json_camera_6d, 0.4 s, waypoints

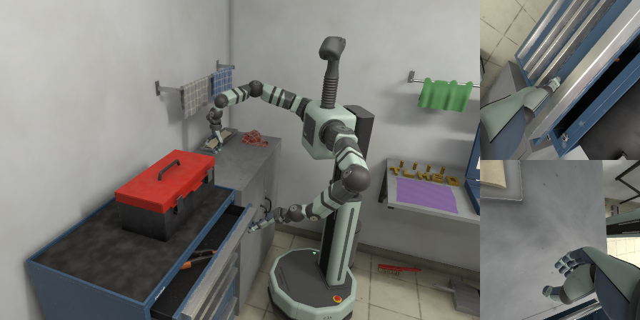R -165 -63 1778, -62 77 14, 75 53 40, 36, tips 12 15 104, 18 64 105, 3 64 105, -10 64 102. L 33 227 1340, -91 -38 19, 24 -83 -50, 0, tips 54 -81 67, 20 -68 88, 4 -71 93, -11 -66 89. Base. Camera 1734, 2 -90 -44
{"right": {"position": [-0.165, -0.063, 1.778], "rotation": [-0.232, -0.354, 0.906, 0.747, 0.532, 0.399], "gripper": 0.036, "thumb": [0.012, 0.015, 0.104], "index": [0.018, 0.064, 0.105], "middle": [0.003, 0.064, 0.105], "ring": [-0.010, 0.064, 0.102]}, "left": {"position": [0.033, 0.227, 1.340], "rotation": [-0.345, 0.407, -0.846, 0.242, -0.832, -0.499], "gripper": 0.000, "thumb": [0.054, -0.081, 0.067], "index": [0.020, -0.068, 0.088], "middle": [0.004, -0.071, 0.093], "ring": [-0.011, -0.066, 0.089]}, "base": [0.000, 0.000, 0.000]}

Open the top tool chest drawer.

{"right": {"position": [-0.164, -0.064, 1.778], "rotation": [-0.232, -0.353, 0.906, 0.747, 0.532, 0.399], "gripper": 0.036, "thumb": [0.013, 0.015, 0.104], "index": [0.018, 0.064, 0.105], "middle": [0.003, 0.063, 0.106], "ring": [-0.010, 0.064, 0.102]}, "left": {"position": [0.078, 0.235, 1.325], "rotation": [-0.347, 0.408, -0.845, 0.236, -0.834, -0.499], "gripper": 0.000, "thumb": [0.054, -0.081, 0.067], "index": [0.019, -0.065, 0.087], "middle": [0.004, -0.071, 0.093], "ring": [-0.011, -0.063, 0.089]}, "base": [0.000, 0.000, 0.000]}
